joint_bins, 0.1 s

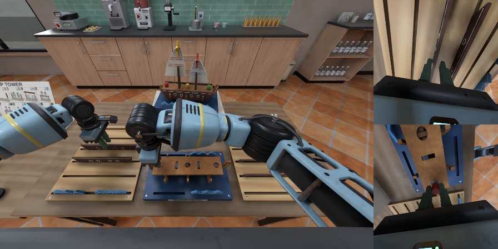R joints 98 -4 -83 88 -106 97 1, 401 108 109, 1 0 -100, -100 0 -1, 19. L joints 88 56 -71 91 76 -87 -57, 519 371 57, 0 0 -100, -100 0 0, 19. Torso joints 435. Base. Head 0 47. Camera 178 0 546, 68 0 -73, 0 -100 0

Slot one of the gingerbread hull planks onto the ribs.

128 128 128 129 128 128 128 0 128 128 128 128 128 128 128 45 128 128 128 128 128 128
